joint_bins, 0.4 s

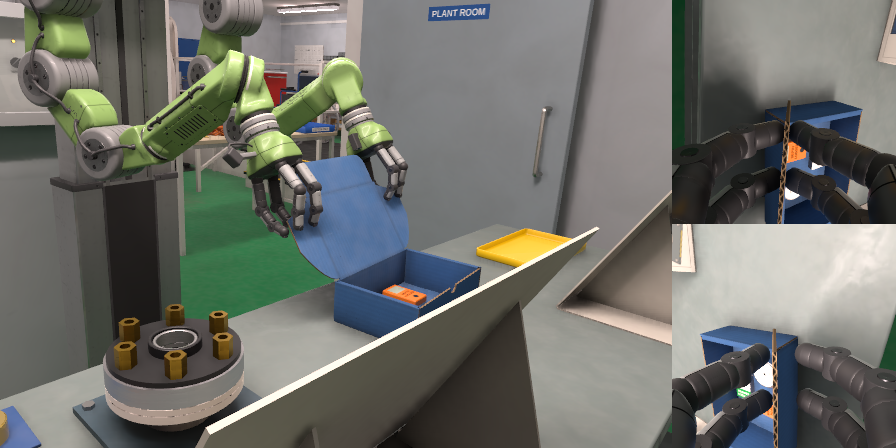R joints -18 -7 37 94 133 117 -26, 559 -80 1038, 50 2 -86, -86 -4 -51, 16, tips 19 -17 147, 18 16 147, -18 17 147, -18 -16 147. L joints -2 -23 60 83 143 109 -31, 556 192 1043, 51 2 -86, 86 4 51, 1, tips 19 10 144, 18 -7 143, -18 -8 144, -18 8 143. Torso joints 819. Base. Camera 1106 -683 1269, -59 76 -27, 78 62 5

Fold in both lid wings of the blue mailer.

129 133 129 125 128 129 127 7 128 132 127 128 122 126 128 123 126 128 134 126 128 130 128 127 128 127 129 0 128 124 127 128 132 127 128 133 126 128 123 127 128 128 128 128
